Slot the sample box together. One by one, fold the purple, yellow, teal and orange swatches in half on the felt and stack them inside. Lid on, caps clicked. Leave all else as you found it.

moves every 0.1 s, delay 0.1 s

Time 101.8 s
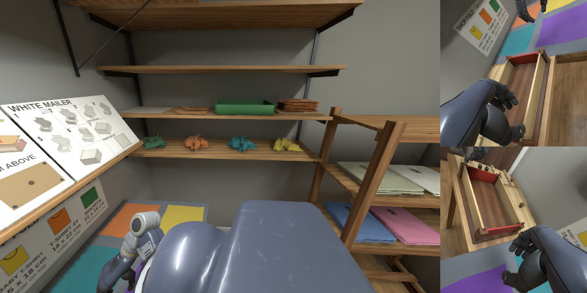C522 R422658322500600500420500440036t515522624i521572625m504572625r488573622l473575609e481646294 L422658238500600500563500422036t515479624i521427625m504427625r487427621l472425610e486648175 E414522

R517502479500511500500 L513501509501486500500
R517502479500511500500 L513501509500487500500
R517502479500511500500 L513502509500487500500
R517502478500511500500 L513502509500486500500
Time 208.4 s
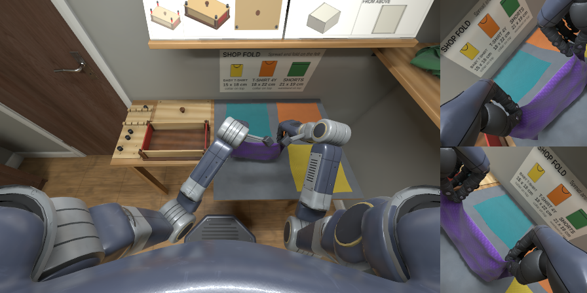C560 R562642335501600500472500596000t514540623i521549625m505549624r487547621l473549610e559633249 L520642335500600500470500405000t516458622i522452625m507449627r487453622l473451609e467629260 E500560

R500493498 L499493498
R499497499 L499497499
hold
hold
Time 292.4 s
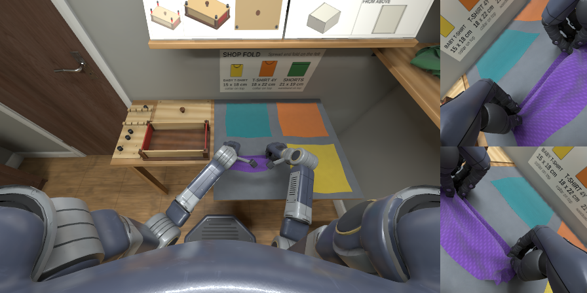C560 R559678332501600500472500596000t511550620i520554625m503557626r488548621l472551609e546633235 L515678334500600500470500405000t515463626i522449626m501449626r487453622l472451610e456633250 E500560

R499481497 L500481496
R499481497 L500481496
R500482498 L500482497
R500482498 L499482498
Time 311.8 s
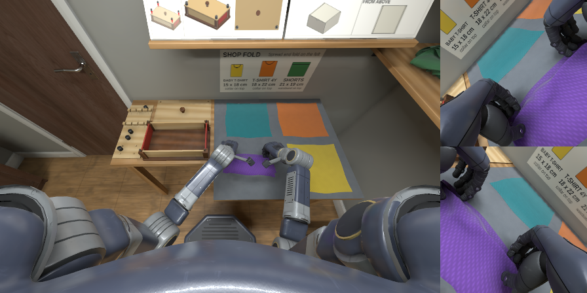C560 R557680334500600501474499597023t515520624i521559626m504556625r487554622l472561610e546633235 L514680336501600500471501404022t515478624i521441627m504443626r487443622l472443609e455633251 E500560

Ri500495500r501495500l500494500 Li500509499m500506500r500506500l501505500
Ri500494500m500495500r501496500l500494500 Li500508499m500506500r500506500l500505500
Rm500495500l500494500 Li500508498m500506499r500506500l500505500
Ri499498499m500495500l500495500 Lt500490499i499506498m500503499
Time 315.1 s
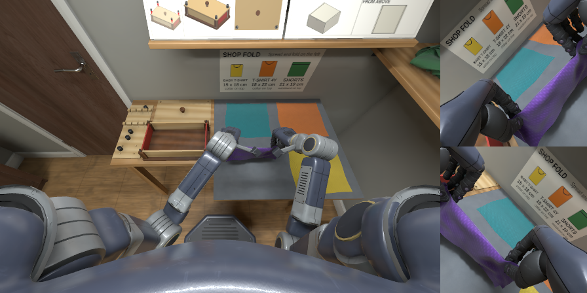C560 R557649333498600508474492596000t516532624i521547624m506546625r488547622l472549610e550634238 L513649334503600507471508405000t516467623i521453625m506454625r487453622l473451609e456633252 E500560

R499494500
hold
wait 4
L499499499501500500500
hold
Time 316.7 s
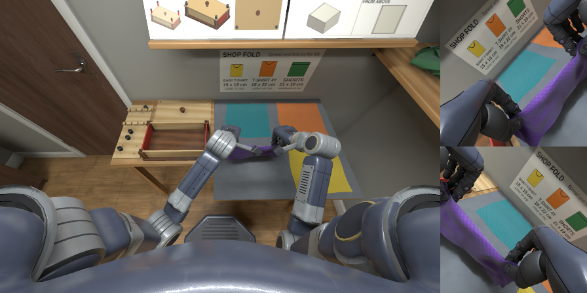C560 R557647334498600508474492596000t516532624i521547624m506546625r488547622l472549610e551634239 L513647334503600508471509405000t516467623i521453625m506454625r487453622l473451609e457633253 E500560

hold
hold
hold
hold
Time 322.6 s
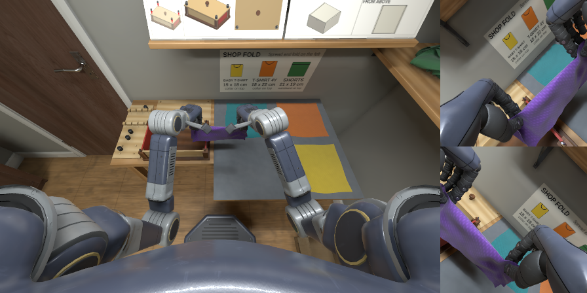C560 R519633349496599515475484596000t516532624i521547624m506546625r488547622l472549610e563631262 L475634349505599515474516405000t516467623i521452625m506454625r487453622l473451609e455632255 E500560

R473499503501500501500 L473499502
R474499503 L473499502501499500500
R473499502501499500500 L473499502
R473500501 L473500501
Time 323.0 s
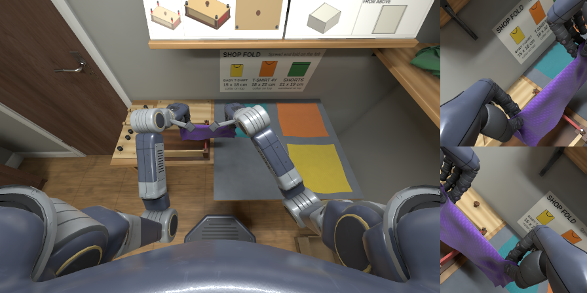C560 R507633350496599516475483595000t516532624i521547624m506546625r488547622l472549610e561629269 L464633351505599516474517405000t516467623i521452625m506454625r487453622l473451609e454632256 E500560

R473500501 L473501501
R474500501 L473501501
R474501500 L474501500
R473501500 L474501499
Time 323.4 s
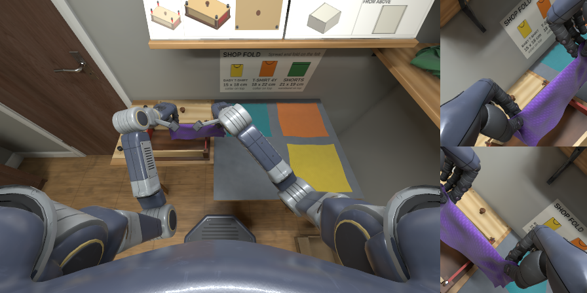C560 R495633351496599517474483595000t516532624i521547624m506546625r488547622l472549610e558626276 L452634352505598517474517405000t516467623i521452625m506454625r487453622l473451609e454632258 E500560

R473501500 L473501499
R474501499 L473501500
R474501499e490491514 L474501500500499500500
R474502500501499501500 L474501500
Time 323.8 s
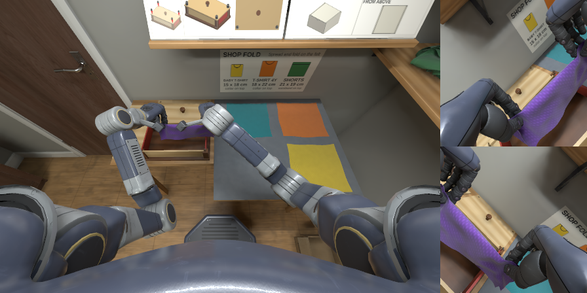C560 R483634352496599517474483595000t516532624i521547624m506546625r488547622l472549610e553623282 L440634352505598517474517405000t516467623i521452625m506454625r487453622l473451609e453632261 E500560

R475503500 L475503499
R478505499 L477505498e500498509
R481507499500500500500 L481507499
R485511498 L486512499
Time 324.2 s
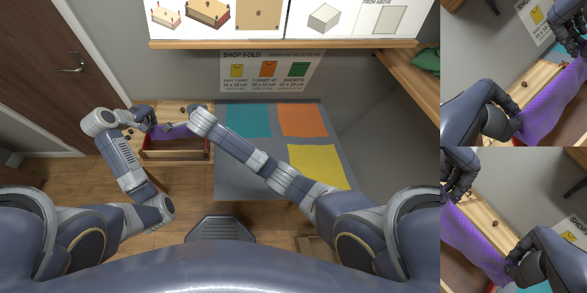C560 R472636352495598517474482595000t516532624i521547624m506546625r488547622l472549610e548620286 L429636352505598517475517405000t516467623i521452625m506454625r487453622l473451609e452631265 E500560

R489515498 L489516498
R494520498 L493519497
R497522497 L497522497
R500524497 L500524497
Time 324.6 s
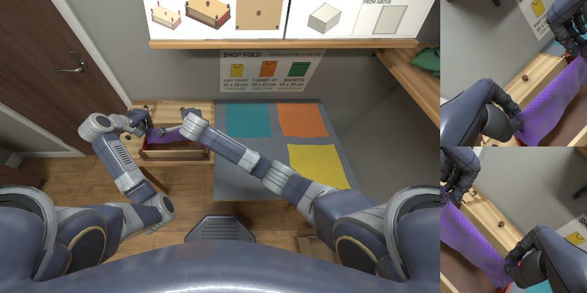C560 R467643352496598517474483595000t516532624i521547624m506546625r488547622l472549610e545620286 L424643352505599517475517405000t516467623i521452625m506454625r487453622l473451609e451631263 E500560

R501525497 L501525497
R501521497 L501520497
R501515498 L501514498
R501510500 L501511500
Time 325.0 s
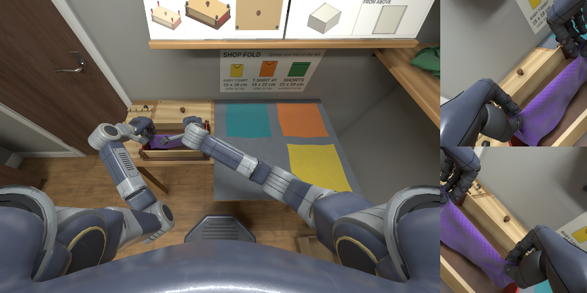C560 R467653351495598517474483595000t516532624i521547624m506546625r488547622l472549610e546623282 L423653351505598517475517405000t516467623i521452625m506454625r487453622l473451609e451632258 E500560

R501509502501500500500 L501508502501500500500
R501510504502500501500 L501510504502500500500
R501513506 L501513506502500500500
R501514507502500501500 L501514506502500500500
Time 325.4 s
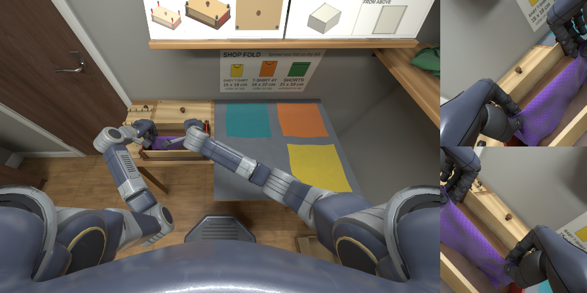C560 R467658352495598518474481595000t516532624i521547624m506546625r488547622l472549610e546623281 L423658352505598518475518405000t516467623i521452625m506454625r487453622l473451609e451633256 E500560

R501513507 L500513507502500499500
R501514506502500500500 L500514506502500499500
R501514507503500500500 L501514506502499500500
R501514507502500501500e500498504 L501514506502499500500
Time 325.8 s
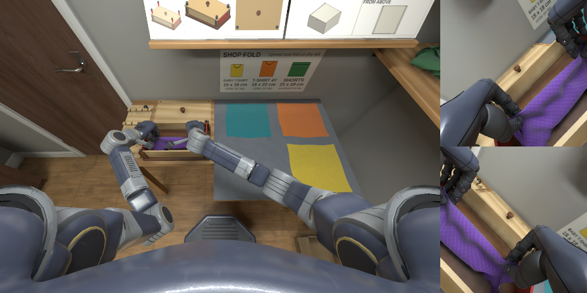C560 R467664356495598520474479594000t516532624i521547624m506546625r488547622l472549610e546623281 L423665355506598520475521405000t516467623i521452625m506454625r487453622l473451609e451633257 E500560

R501514506502500501500 L501514507503500500500
R502514507502500501500 L500514507
R501514506502500501500 L501513506502500500500
R501510505 L501511505502500499500
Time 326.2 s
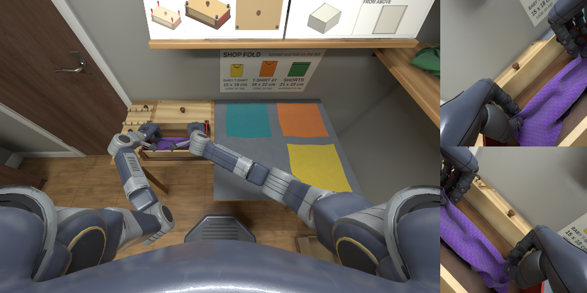C560 R467671359494597523474476594000t516532624i521547625m506546625r488547622l472549610e545623282 L423671359506597523476524406000t516467623i521452625m506453625r487453622l473451609e451632258 E500560

R501507502501500500500 L501507503
R501504501 L501503501
hold
hold
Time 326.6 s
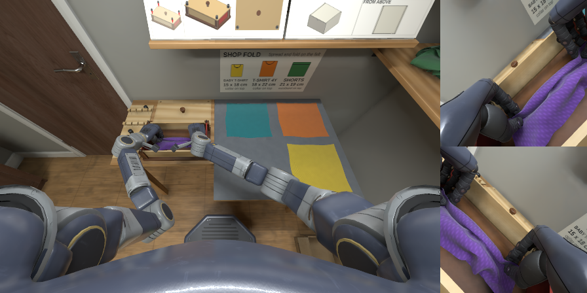C560 R467674361493597525474474593000t516532624i521547625m506546625r488547622l472549610e544622282 L423675361507597525476526406000t516467623i521452625m506453625r487453622l473451609e451632259 E500560

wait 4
L502499499
hold
hold
hold
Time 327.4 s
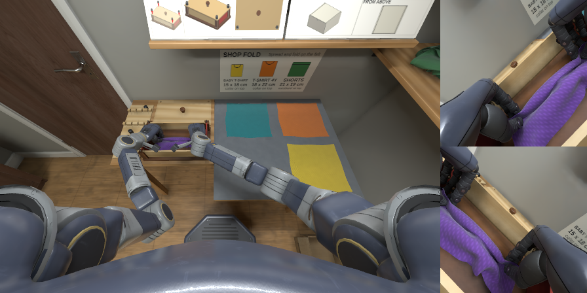C560 R467675361493597525474474593000t516532624i521547624m506546625r488547622l472549610e544622282 L424675361507597525476526406000t516467623i521452625m506453625r487453622l473451609e451632259 E500560

hold
R500495498499500500500 L500495499499501501500
R500490498498499500500 L501490498497501501500
R501484497496499499500 L501484497496501501500
R501480496494499498500 L501480496494501502500
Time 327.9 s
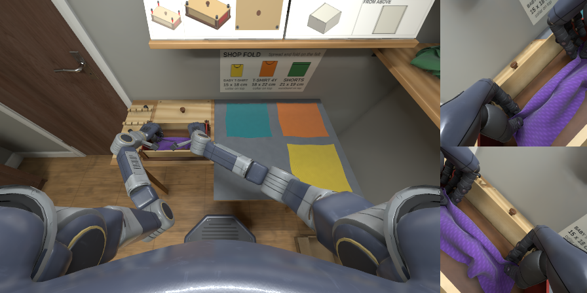C560 R467672360494597522473477594000t516532624i521547624m506546625r488547622l472549610e545622283 L424672360506597522475522406000t516467623i521452625m506453625r487453622l473451609e451632259 E500560

R500478496494499498500 L500478495494501502500
R500479495494498498500 L500479495494501502500
R500479494493498498500 L501479494493501502500
R500479494493499498500 L501479494493501502500
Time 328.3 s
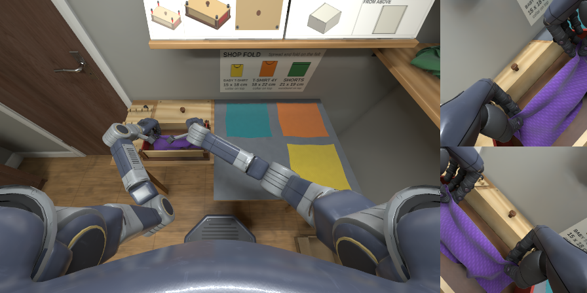C560 R467663358496599513471487595000t516532624i521547624m506546625r488547622l472549610e545621285 L424663358504599513473513405000t516467623i521452625m506454625r487453622l473451609e451631263 E500560

R500480492494500498500 L501480492494501502500
R500482490495500498500 L501481490494501501500
R500482488495500498500 L500482488494500501500
R501482487494500498500 L500482488495500502500
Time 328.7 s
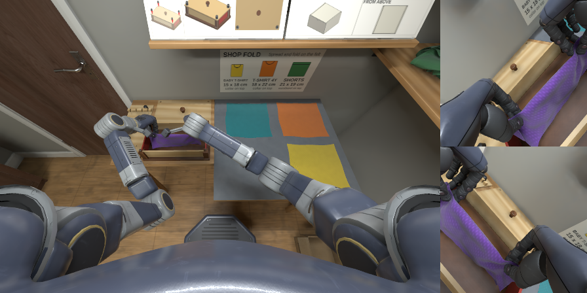C560 R467655354499600504470496595000t516532624i521547624m506546625r488547622l472549610e543618288 L424655354502600503471503404000t516467623i521452625m506454625r487453622l473451609e451630266 E500560

R501482488494500499500e498493509 L501483488495500502500
R500483488495500499500 L501483488494500502500
R500486490496500498500 L501486490495500501500
R500490493496500499500 L501490493497500501500e503496508
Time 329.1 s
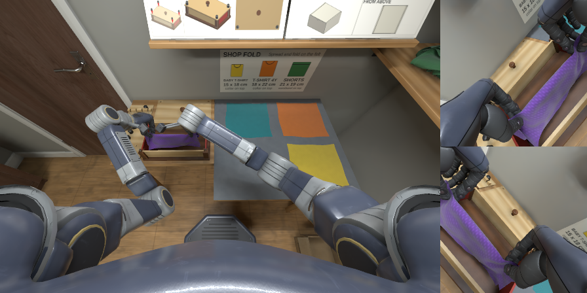C560 R466648349501600496470504595000t516532624i521547624m506546625r488547622l472549610e542616291 L423648349499600495472495404000t516467623i521453625m506454625r487453622l473451609e450629269 E500560

R501495496 L501495496
L501498498499501500500
L501499499
hold
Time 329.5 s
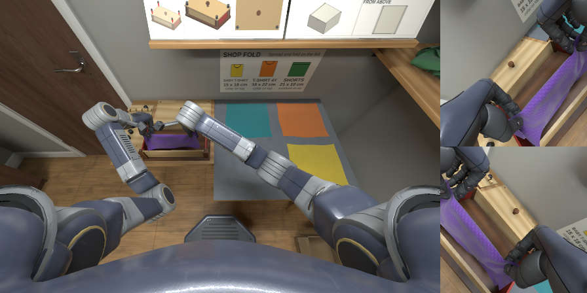C560 R467646348502600493470507595000t516532624i521547624m506546625r488547622l472549610e542615292 L423646348498600493471493404000t516467623i521453625m506454625r487453622l473451609e451629271 E500560

hold
hold
hold
R502499499
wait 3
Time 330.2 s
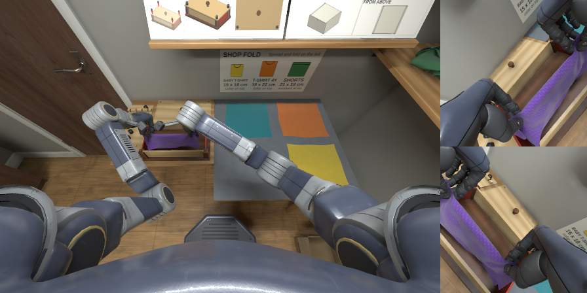C560 R467646348502600493470507595000t516532624i521547624m506546625r488547622l472549610e542615292 L424646348498600493471493405000t516467623i521453625m506454625r487453622l473451609e451629271 E500560

hold
hold
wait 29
R501503499 L500503499
R501507500 L501507500
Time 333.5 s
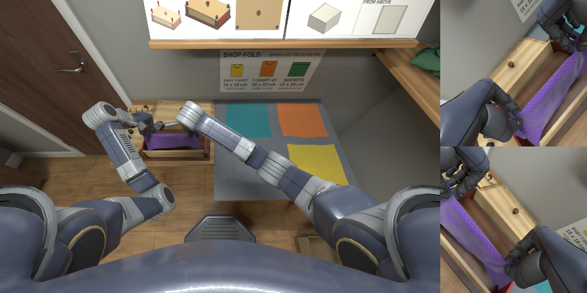C560 R467646348502600493470507595000t516532624i521547624m506546625r488547622l472549610e542615292 L424647348498600493471493405000t516467623i521453625m506454625r487453622l473451609e451629271 E500560

R501512500 L501511500
R501515501 L501514501
R501515503501500500500 L501515503501500500500
R501513505 L501514505502500500500
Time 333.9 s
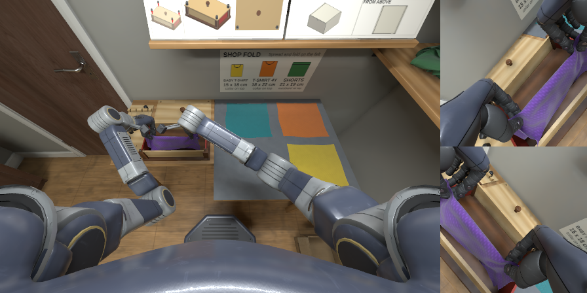C560 R467652349502600493470507595000t516532624i521547624m506546625r488547622l472549610e542616291 L424652348498600493471493405000t516467623i521453625m506454625r487453622l473451609e451629269 E500560

R501512508502500501500 L501512508503500499500
R501510510503500501500 L501510511503500499500
R502509512504500501500 L501509512503500499500
R502509512504500501500 L501509512504500499500
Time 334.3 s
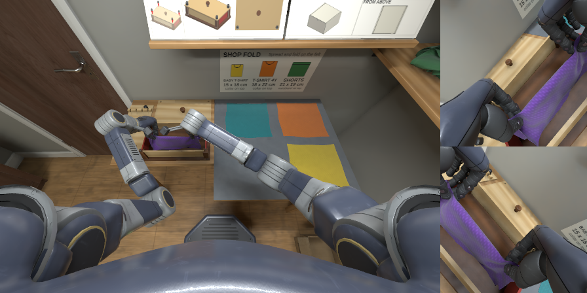C560 R467657353501600497470504595000t516532624i521547624m506546625r488547622l472549610e542617290 L424658353500600496471496404000t516467623i521453625m506454625r487453622l473451609e451630268 E500560

R502511510505500502500 L500510510506499499500
R501512509507500503500 L500511509507500499500
R501513508509500503500 L500513507508500498500
R502513507510500503500 L500513507509500497500
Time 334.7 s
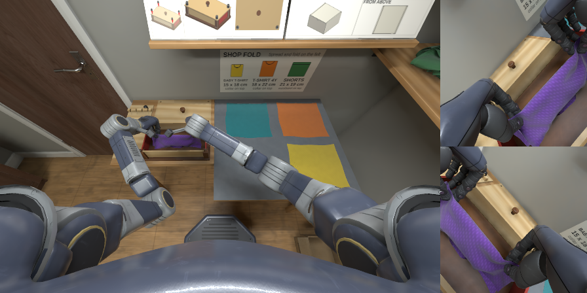C560 R467663358498600505470495595000t516532624i521547625m506546625r488547622l472549610e543618289 L424663358502600505471505404000t516467623i521452625m506453625r487453622l473451609e451630268 E500560

R502514507510500503500 L500514506510500497500
R502514507509500503500 L501513507510500498500
R501513507509500503500 L501514507510500498500
R502513507510500503500 L501513507510500497500
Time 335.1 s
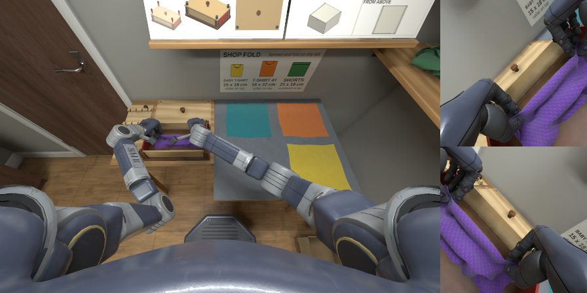C560 R467669363494598519471480593000t516533624i521547625m506546625r488547622l472549610e545621285 L424669362506598519472520406000t516467623i521452625m506453625r487453622l473451609e451631264 E500560

R501511505508500503500 L500511505508500498500
R501508502506500502500 L500507503506499499500
R501503501 L501503501t503467485
hold
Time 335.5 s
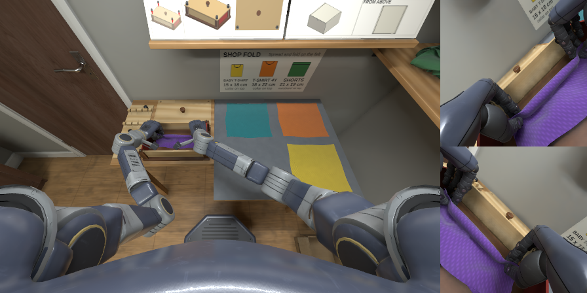C560 R467673365491595529471469591000t516533624i521547625m506546625r488547622l472549610e545622282 L424673365509595529473530409000t516467623i521452625m506453625r487453622l473451609e451631262 E500560

L501499499
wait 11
R501502497 L501501498
R501505496 L501503496
R500506495 L501504495
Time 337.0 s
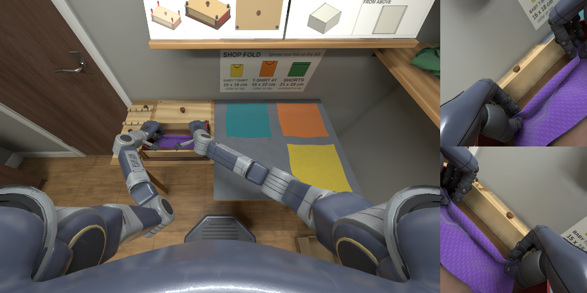C560 R467674365491595529472469591000t516533624i521547625m506546625r488547622l472549610e545623282 L424674365509595529473530409000t516467623i521452625m506453625r487453622l473451609e451631262 E500560

R500505496t503534485 L500504496t503468486m499510494
R501503497t502528490i499487494m498494496r499502500l500502500 L500502497t502474491i498514494m499506496r500498500l500497500
R501502497t500514497i500500499m498502498r499507500l500506500 Lt500487497i500500499m499496498r500492500l499494500
Rt499503500i501510501m499510499r500509500l500511500 L501501498t499498501i500491501m499489500r500487501l500490500
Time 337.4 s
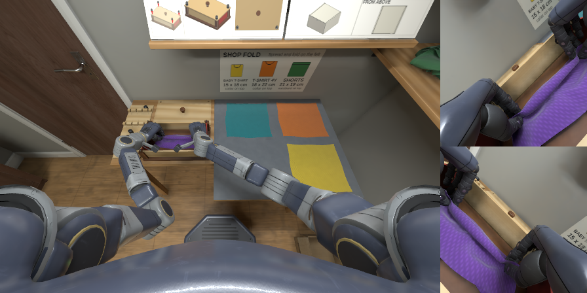C560 R467675364491595530471469591000t515534624i519549625m504547625r488548622l472550610e545623282 L424675364509595530473531409000t516466624i522451625m505452626r487452622l473450609e450632261 E500560

R501502498t500503500i502508500m500509500l500506500 L501501498t498497501i499492500m499492500r500492500l500493500
Rt500496501i502512500m500512500r500508500l500505499 L501499498t498504501i499489499m499489500r500493500l500492500
R500499499i501507499m500507500r500506500l501505500 Li499493499m499495500
Rt500491501i500506500m500506500r500507500l500507500 Lt499508500i500494500m500495500r500495500l500493500
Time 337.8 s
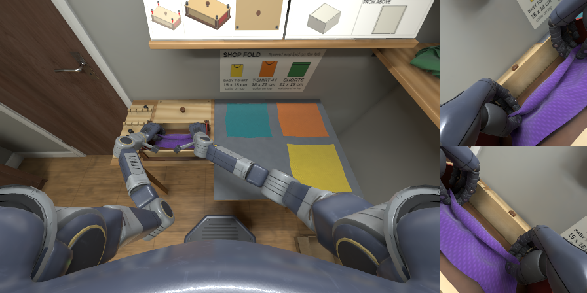C560 R467675363491595529471469591007t515537624i521560625m504559625r487558622l472558609e545623281 L424675363509595529473531409008t515463624i521441625m504440625r487441622l472440609e451632261 E500560

R500499498t500490501r500505500l500507500 L501499498t499508500
Rt500489501i499503501m500503501r500505500l500505500 Lt500511500i500497500m500496500r500495500l500495500
Rt500488500i500503500m500504500r500504500l500505500 L501499498t500511500i500497500m500496500r500496500l500496500
R501500498t500488500i500503500r500504500 L501499498t500511500i500496500m500496500r500496500l500496500
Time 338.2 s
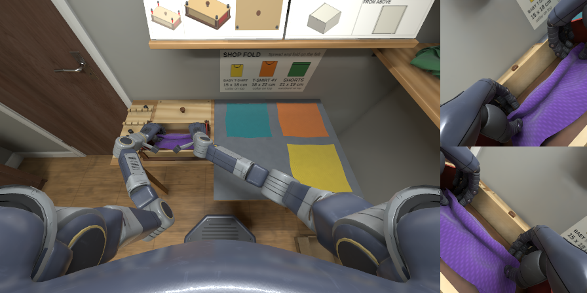C560 R467675363491595530471469591019t515531624i521564625m504564625r487565622l472566609e545623281 L424675363509595529473531409019t514470624i521436625m504436625r487436622l472434609e451632260 E500560

R501500498t500488501i500503500m500504500r500504500l500504500 Lt500511500i500495500m500495500r500495500l500495500
R501500498t500489501i500503500m500503500l500503500 L501500498t501510501m500497500
R501500497t500488501i500505500m500504500r500504500l500505500 Lt501511501i500496500m500496500r500495500l500495500
Rm500503500 L500500498l500497500
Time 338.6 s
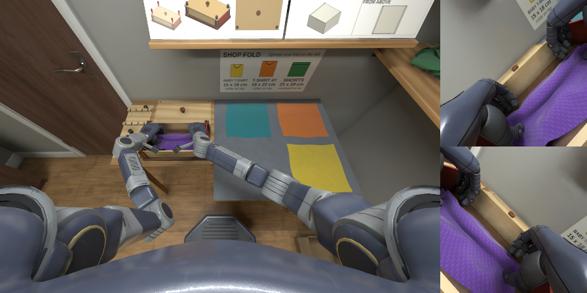C560 R467674363491595529471469591030t515523624i521568625m504569625r487569622l472571609e545623281 L424674362509595529473531409031t514477623i521431625m504431625r487430622l472429609e451632260 E500560

R500501498 L500500498
Lt501507501
Lt501505501
R501499499t501495501 L501498499t501504501
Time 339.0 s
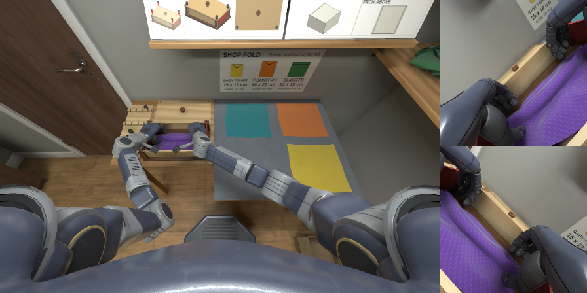C560 R467674362491595529471469591037t515519624i521572625m504571625r487572622l472574609e545624281 L424674362509595529473531409037t515481624i521429625m504429625r487428622l472426609e451632260 E500560

R501496499t501496501 L501496499t500503501
R501494500t501498501 L501494500t500501501
R501493500t500501501 L501492501t500498501
R501494500t500506500 Lt500495500
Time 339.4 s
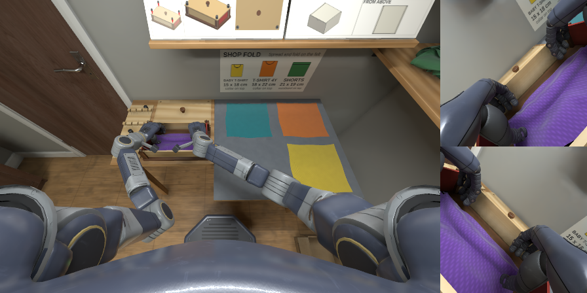C560 R467672362491595529471469591041t515515625i521572625m504571625r487572622l472574609e546624280 L424672362509595529473530409040t516484625i521429625m504429625r487428622l472426609e451632259 E500560

Rt500506499 L500497500t499494499
Rt500505499
hold
R500498499t499501500 L501498498
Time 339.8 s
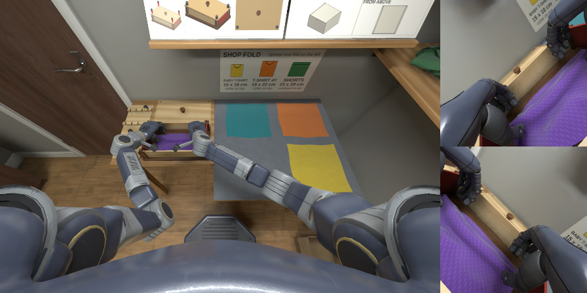C560 R467672363491595529471469591035t516521624i521572625m504571625r487572622l472574609e546624281 L424672362509595529473531409034t515478624i521429625m504429625r487428622l472426609e451632260 E500560

R500490496499501500500e502498504 L501491496499500500500
R501480493496502499500t500496500i500505500m500505500r500505500l500505500 L501482493497499500500t500505500i500495500m500495500r500496500l500495500
R504470490494503498500t500490500i500510500m500511500r500511500l501508500 L501472490495497501500t500511500i500489500m500489500r500490500l501493500
R506463487493503498500 L504465487493496502500l501493500
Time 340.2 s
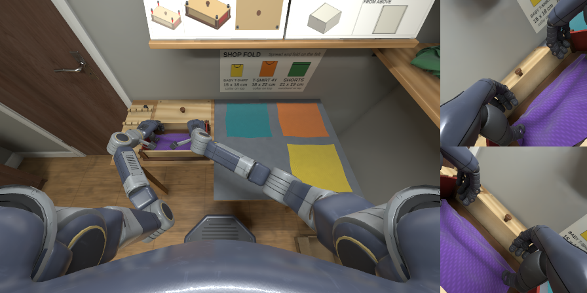C560 R467666361493596526473473592039t515520624i521574625m504573625r487574622l472577609e546623282 L424666360508596526474528407038t515480624i521427625m504427625r487426622l472424609e451632259 E500560

R514463485492503498500l500506500 L510464486492498502500l500494500
R522467485492502498500 L517467486492500502500
R529473486492501498500 L524471487492500502500
R534478486492500498500 L529476488493500502500l500499500
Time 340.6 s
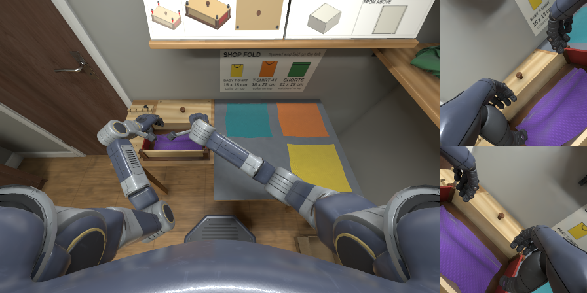C560 R474651354496599515476484596055t515512624i521581625m504582625r487582622l472584609e548623282 L429652354504599516476516404055t515488624i521418625m504418625r487418622l473416609e451632259 E500560

R538485487494500498500 L532482488495501501500
R540491487496501499500e518509483 L535489488496501501500
R542498488e519510476 L537496488497501501500
R544502489498500499500 L539501489
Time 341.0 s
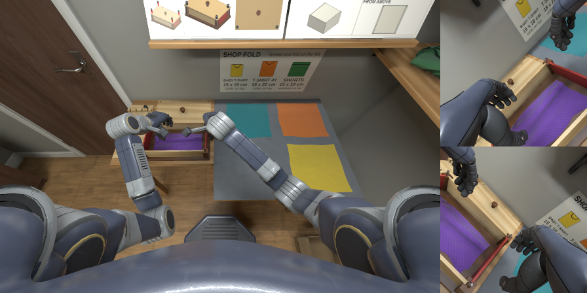C560 R490645349497600508476492597055t515512624i521581625m504582625r487582622l472584609e555626276 L443645349502600508475508403056t515489624i521418625m504418625r487418622l473416609e452633256 E500560

R544504489 L540503489499500500500
R543504489 L540504489498500500500
R543505489499500499500 L540504489
R544505489498500499500 L540504489
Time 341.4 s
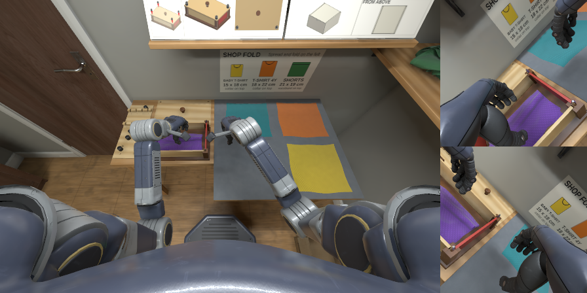C560 R509647344498600507476493597055t515512624i521581625m504582625r487582622l472584609e560631262 L460647345502600506475506403056t515489624i521418625m504418625r487418622l473416609e451634250 E500560

R544504489 L540503489499500500500
R543503489499501500500 L540503489
R543504489498501500500 L540504489499501500500
R543504489498500499500 L539504489499501500500
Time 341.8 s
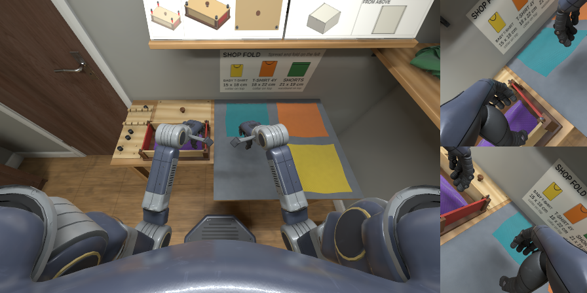C560 R528649340498600505477495597055t515512624i521581625m504582625r487582622l472584609e557634247 L478649340501600505475505403056t515489624i521418625m504418625r487418622l473416609e450634247 E500560

R543504490 L539504489498500500500
R543504489499500499500 L539504489
R543504489 L540504489499500500500
R543504489499500499500 L540503489499501500500
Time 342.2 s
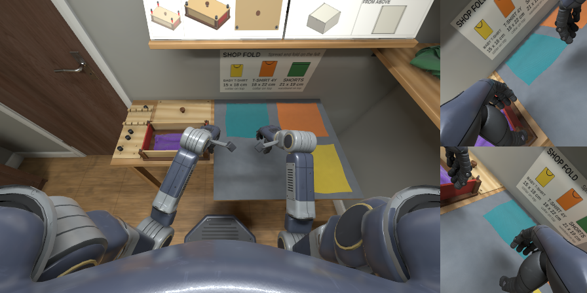C560 R547651335499600503477497597055t515512624i521581625m504582625r487582622l472584609e553634240 L495651336501600502475503403056t515489624i521418625m504418625r487418622l473416609e451634248 E500560

R543504489498500499500 L539503489e514499508
R541504489 L538503489499500500500e515498507
R533503492 L531503491
R524502494499500500500 L521502494
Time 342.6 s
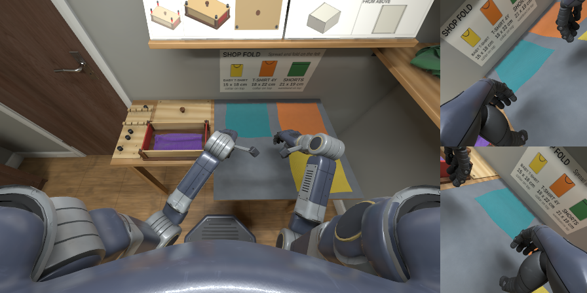C560 R566653331500600501477499597055t515512624i521581625m504582625r487582622l472584609e551634240 L512652331501600501474501403056t515489624i521418625m504418625r487418622l473416609e456633251 E500560

R512500496 L511501496500500500500
hold
hold
hold
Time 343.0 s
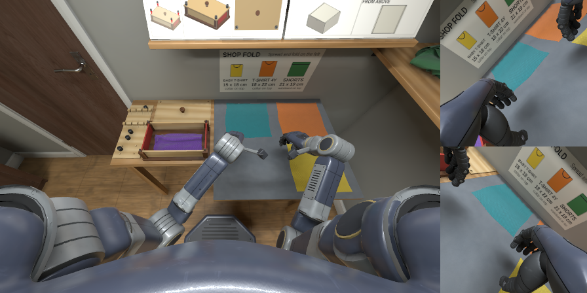C560 R570653330499600500477500597055t515512624i521581625m504582625r487582622l472584609e552634241 L516653330500600501474501403056t515489624i521418625m504418625r487418622l473416609e458632253 E500560

hold
R499500499
R498500499 L498499499
hold
hold
